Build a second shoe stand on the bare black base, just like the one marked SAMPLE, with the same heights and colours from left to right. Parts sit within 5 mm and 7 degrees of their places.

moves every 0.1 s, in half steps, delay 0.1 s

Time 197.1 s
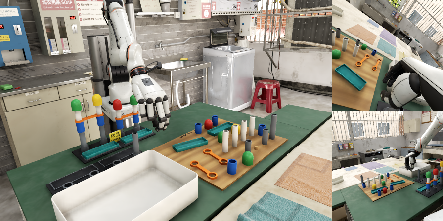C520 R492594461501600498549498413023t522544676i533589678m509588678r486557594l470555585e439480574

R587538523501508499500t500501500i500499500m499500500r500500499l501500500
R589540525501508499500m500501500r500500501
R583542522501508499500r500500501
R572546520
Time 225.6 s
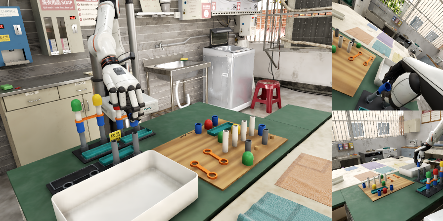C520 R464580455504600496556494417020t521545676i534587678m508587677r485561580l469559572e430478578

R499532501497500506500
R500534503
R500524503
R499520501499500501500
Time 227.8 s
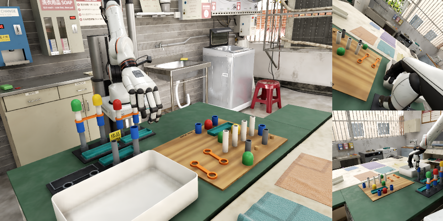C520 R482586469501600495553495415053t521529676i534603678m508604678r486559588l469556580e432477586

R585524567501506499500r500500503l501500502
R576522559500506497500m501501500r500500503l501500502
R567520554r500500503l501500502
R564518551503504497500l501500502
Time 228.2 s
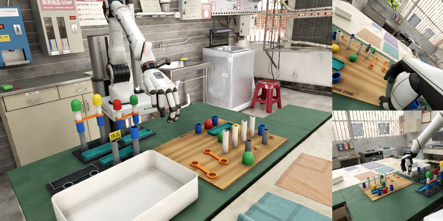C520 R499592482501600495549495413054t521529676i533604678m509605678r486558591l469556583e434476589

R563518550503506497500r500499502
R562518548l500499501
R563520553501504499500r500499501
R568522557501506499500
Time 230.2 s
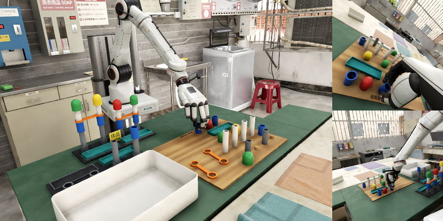C520 R530614505502600495543494410025t521543676i533588678m509590678r486557594l469555585e451480583

Rt501505498i500497499m499496498r500500499l501500499
Rt502518494i499492497m499492496r500500496l501501497
Rt503527491i498488496m499488495r500500496l501501496
Rt502521494i498491497m500491496r500500496l501501496
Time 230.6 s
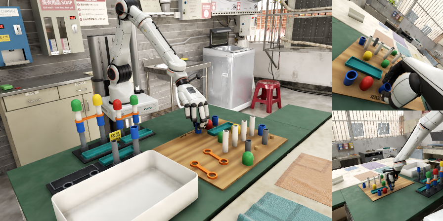C520 R530614505502600495543494410020t522546675i533587677m509588677r486557590l470556582e451480583

Rt501517495m500491497r500500496l501501496
R497490500r500501496
R496466499t501516496r500501496l500501497
R491440495t501515496i499492498m500492497r500501496l500501497
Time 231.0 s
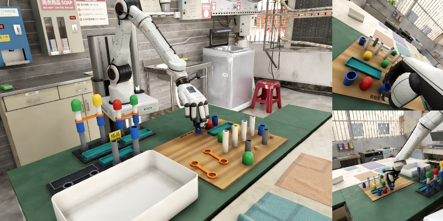C520 R530611505502600495543494410020t521545675i533587677m509588677r486558585l470557577e449480584

R478418485t502518495i499491498m500491497r500501496l500501497
R465410473t502519494i499491497m499490496r500501496l500501497
R449414461501498501500t502521494i498489497m499488496r499501497
R437430453501496501500t502520494m499489496r499502498l500501498
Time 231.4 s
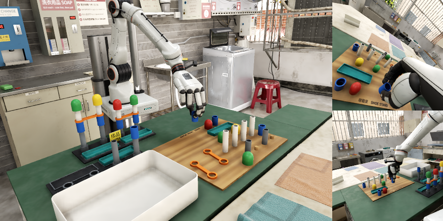C520 R523594500502600495543494410020t521545676i534586677m508587677r486559581l469559573e438476591

R430440444t501518495i498491498m500491497
R425452439500496500500t501517495i499492497r500502499
R418460436500496500500t501514496m500493497
R417468437500496500500t501512497i499494498
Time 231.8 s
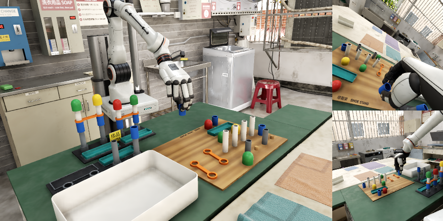C520 R507583487503600496546494411020t521545676i534586677m509587678r486561579l469559572e432476594

R415472436499496501500m500494497
R417478434499494501500t501512497m500494498
R415484433500494503500
R415486433500494503500
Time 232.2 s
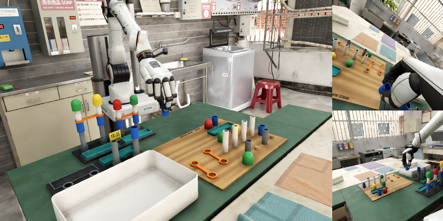C520 R489578473504600496550495413021t521545676i533586678m509587678r486561579l469559572e432476591

R415488436499496501500
R415488436499496501500t501511497i499495498
R414490434499496501500
R415490433499496501500i499495499m500494498
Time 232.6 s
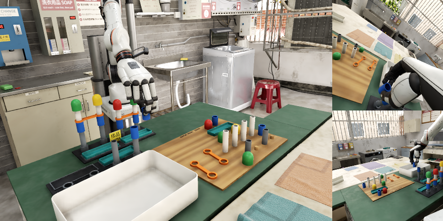C520 R471576458504600497553495415021t521545676i533586677m509587678r486561579l469559572e431477582

R418492436499496501500t501512497i499494499
R419494437
R425502442499498501500
R437510453t501510497i499495498
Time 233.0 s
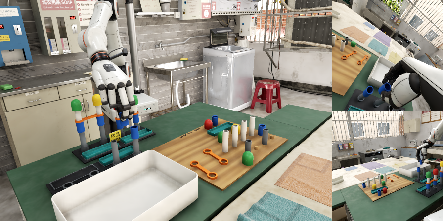C520 R454575445504600497555495417021t521545676i534586678m509587678r486561579l469559572e428481571

R458520469t501509498m500495498
R478522485499500499500i499496499
R491514495t501511498
Rt501511497i499495499
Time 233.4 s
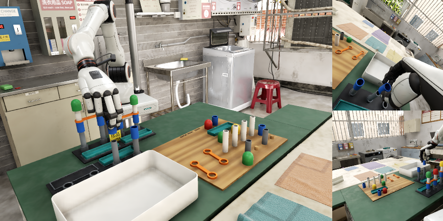C520 R447580440504600497556495417021t521544676i533586678m509587678r486561579l469559572e426483565

R502498504499500501500t501508498i499496499m500496498
Rt501505499i500497499m500497499
R500502503t501504499i500498499l501500501
R501518501r500500501
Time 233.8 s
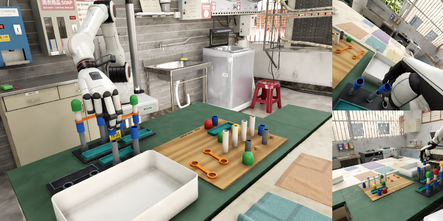C520 R447580440504600496556495417022t521544676i534586678m509588678r486561579l469559572e426483565

R501532501503500500500l501499501
R501532501t501506498
R499524501t501507498i499497499m500496498
R500520503t501508498
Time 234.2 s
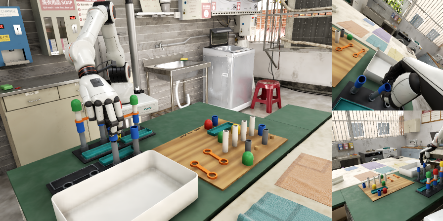C520 R448586440504600498556496417022t521544676i534587678m509587678r486561580l469559573e426484562

R499520501t501509498i499495499m500495498r499501499l500501499
R499524501t501511497
R500526503m500494498
R500516503
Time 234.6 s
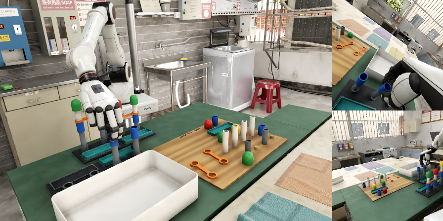C520 R448592440504600498556496417021t521544676i534586678m509587678r485561580l469560572e426485560

Rm499495498
Ri499495498m499494498
Rt501512497i499494498
Rt501508498i499496499m500496499
R500500503t500502500i500499500m500499500
Rt500499500i500501500m500501500
R500498503t500499500i500502500m500502500
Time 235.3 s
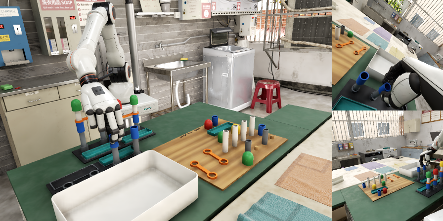C520 R448592440504600497556496417023t521543676i534587678m509588678r485561580l469560572e426485560

R500488503t500498500i500502500m500502500
R502462504t500498500i500503500m500503500
R513440507t500493500i500508500m500507500r500499502l500499502
R545440516t500488500i500513500m500512500r500500505l501497507
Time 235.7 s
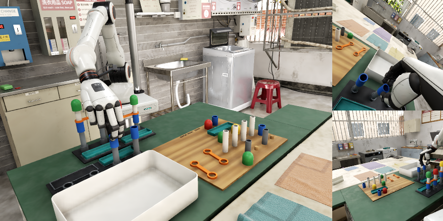C520 R449585440504600497556496417031t521540676i534592678m509592678r485561580l468559573e427484563

R576456526t500489500i500513500m500512500r500499506l501498505
R593478534r500499504l502497505
R598494535i500503500r501496506l501498504
R598504535r500498506l501498504
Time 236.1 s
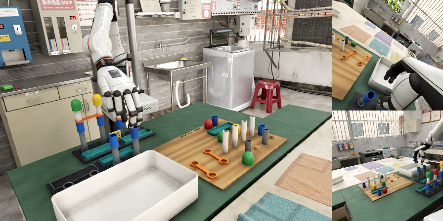C520 R468580446503600498556496417054t521529676i534604678m509604678r486558588l470555580e431481570

R599504534r500498505
R599504534r500500503l501500502
R601504535499498499500r500500502l500501502
R599506537
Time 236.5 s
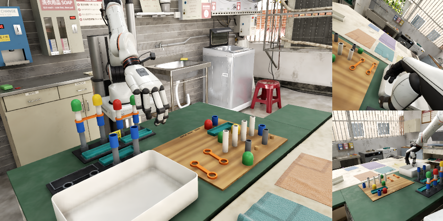C520 R489581453503600497556496417055t521529676i534604678m509604678r486557593l470555584e437481572

R599506537
R598506535
R596504534
R596504534
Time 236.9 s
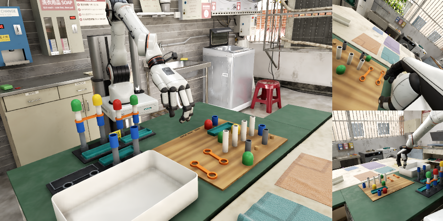C520 R511583460503600497556496417055t521529676i534604678m509604678r486557594l469555584e443481572

R598504533499498499500
R601504535
R598504535
R595504536
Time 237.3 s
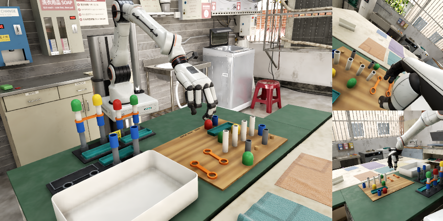C520 R533585467502600497557496418055t521529676i534604678m509604678r486557594l469555584e450484571

R598504535
R596504534
R596506534
R599508534498498496500
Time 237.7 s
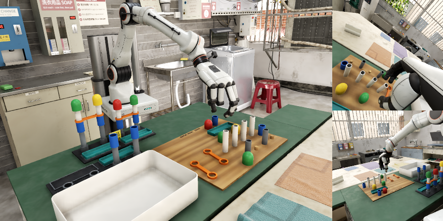C520 R555586474502600497557496418055t521529676i534604678m509604678r486557594l469555584e460488569

R592514533
R578524528
R562532521499500499500
R537536513
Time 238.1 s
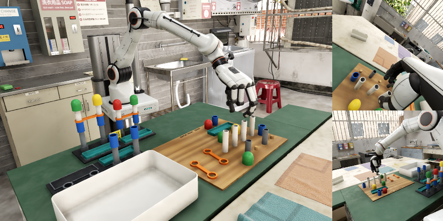C520 R573592480502600496557496418055t521529676i534604678m509604678r486557594l469555584e471494567

R517530508
R503514503
hold
hold
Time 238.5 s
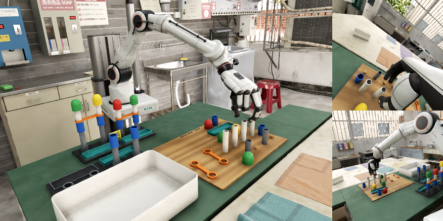C520 R576596481503600496557495418055t521529676i534604678m509604678r486557594l469555584e473496567

hold
R496522499i500499500m500499500
R496542499t500504500i500495500m500495500
R496548502
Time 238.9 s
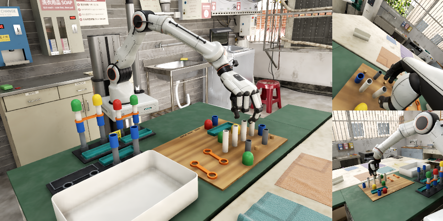C520 R575601480503600496557495418052t521529676i534603678m509603678r486557594l469555584e474497566

R499534501t500504500i500495500m500495500
R497518500500500500500t500503500i500495500m500495500
R497504500t500503500i500495500m500495500
Rt500503500i500495500m500495500
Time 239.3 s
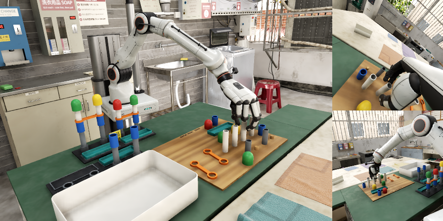C520 R575606480503600496557495418040t521534676i534596678m509596678r486557594l469555584e475499565

Rt500503500i500495500m500495500
Rt500504500i500495500m500495500
Rt500504500i500495500m500495500
Rt500504500i500495500m500495500
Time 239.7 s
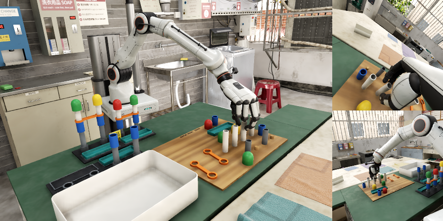C520 R575606480503600496557495418029t521538676i534589678m509589678r486557594l469555584e475499565

Rt500504500i500495500m500495500
Rt500504500i500495500m500495500
Rt500504500i500495500m500495500
Rt500504500i500495500m500495500
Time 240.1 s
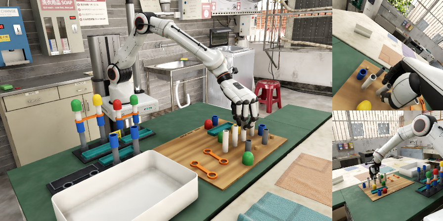C520 R575606480503600496557495418018t522543676i534583678m509583678r486557594l469555584e475499565

R497494500t500504500i500494500m500495500
R497478500t500499500i500494500m500499500
R496456502
R489428500t500506499i499499499m500497498
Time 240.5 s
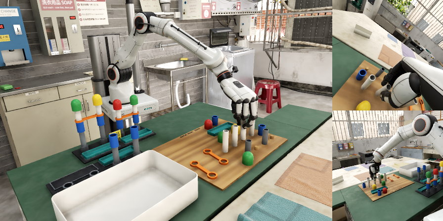C520 R575601480503600496557495418015t521542677i534577679m509580679r486557594l469555584e474497566

R479412497t501512498i499499499m500495498r500500496l501501497
R460406490t501509498m500496499l501501496
R439412487t500508498i499497498m500496498r500500496
R423426483t500508498i499496498m500494498r500500496l501501496
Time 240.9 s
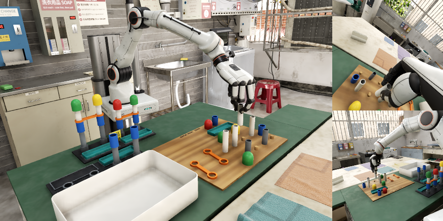C520 R567582479503600495557494418012t522545677i534578678m509580679r486557590l470556581e465490570

R413438480t500509497i499495498m500494497r500500496
R404450477t501510497r500501496l501501497
R397458476r500501496l500501497
R394466476r500501496l500501497
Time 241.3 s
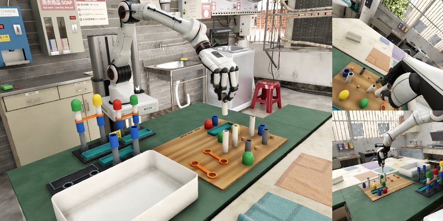C520 R548571474504600495557494418012t522545676i534578678m509580678r486558585l470558576e453483575

R393472475r499501496l500501497
R390478475501502501500
R390482475i499496499r499502498l500501498
R390486475
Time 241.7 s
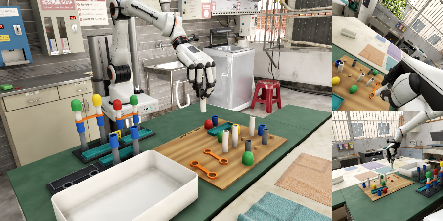C520 R525566469504600496557494418012t522545676i534578678m509580678r486559581l469559573e442479580

R390488475
R388490474r500502499
R390490475
R391492476
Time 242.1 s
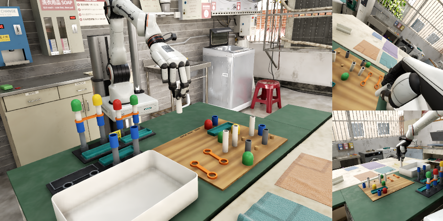C520 R502564464504600496557494418012t522545676i534578678m509580678r486561580l469559572e435477583

R390492475500502503500
R393492475
R394494476
R401502477
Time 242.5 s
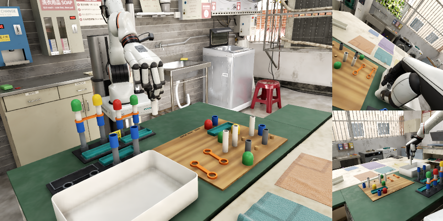C520 R478562458504600496556494418012t522545676i534578678m509580678r486561580l469559572e431477585

R414510481
R441520487
R463526493
R486518498
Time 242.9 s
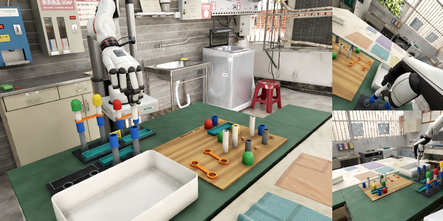C520 R465566455504600496556494418012t522545676i534578678m509580678r486561580l469559572e429477582

hold
R499498501
hold
R499502501
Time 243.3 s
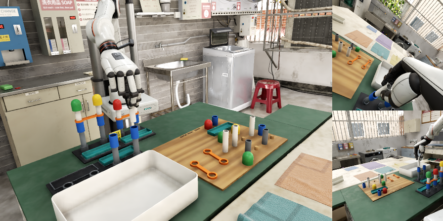C520 R464567455504600496556495418012t522545676i534578678m509580678r486561580l469559572e429477582

R501512499500500503500
R504524496500500506500
R504524496
R501518499
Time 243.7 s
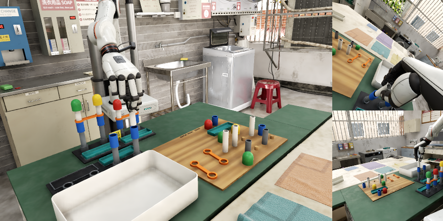C520 R465571454501600497556497417012t522545676i534578678m509580678r486561580l469559572e430478580

R500514503500500500500
R499518504
R499524501
R499526501
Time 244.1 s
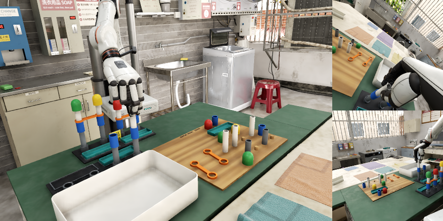C520 R465575454501600497556497417012t522545676i534578678m509580678r486561580l469559572e430478579

R499516501
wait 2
R500502503t500508498i499497499m499495498
R500500503t500503500i500499500m500498500
Rt500499500i500501500m500501500
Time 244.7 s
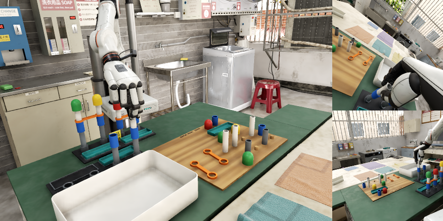C520 R465577454501600497556497417013t522545676i534578678m509580678r486561580l469559572e430478578

R499494501t500499500i500501500m500501500
R499470501t500498500i500502500m500502500
R503440503t500498500i500503500m500503500
R519418509t500495500i500508500m500508500r500499502l500499502
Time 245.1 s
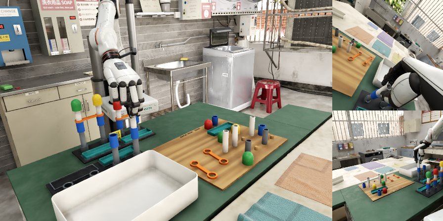C520 R465571454501600496556496417018t522543677i534581678m509582678r486561580l469559572e430478580

R542420517500498500500t500490500i500515500m500514500r500500505
R568446524t500487500i500517500m500516500r500499506l501497507
R592476530500496500500t500491500i500513500r500499504l501499504
R600502533t500498500i500506500r500496506l501498507
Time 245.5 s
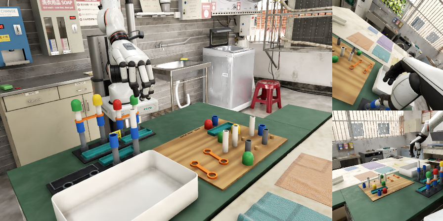C520 R479559459501600496558496418048t522530677i534599678m509600678r486560586l469557578e432477585

R598514533501496499500t500502500r500497505l501499506
R598524533500494497500r500498505l501498504
R598526533500494497500r500500503l500500502
R598526533500494497500r500500503l500500501
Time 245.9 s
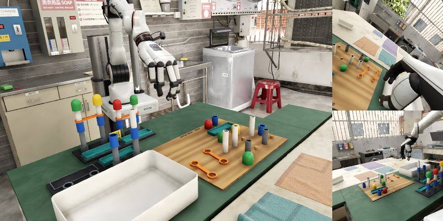C520 R501564465501600497560497420048t522532677i534601678m509601678r486557592l470555584e435477583

R596528531500494497500
R598530533500494497500
R596528531500494497500
R596526531500494497500
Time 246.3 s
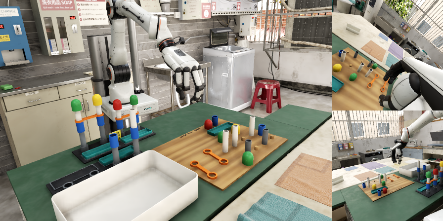C520 R522570471501600497564497423048t522532677i534601678m509601678r486557594l469555584e442479580

R598526533498494496500
R595526533498494496500
R598528533
R596528531500496497500
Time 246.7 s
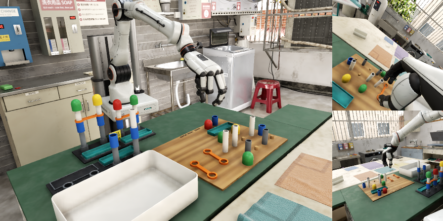C520 R544577478502600497566496425048t522532677i534601678m509601678r486557594l469555584e451482575

R596528531500494497500
R593526531498494496500
R593526531498496496500
R596528531500496497500
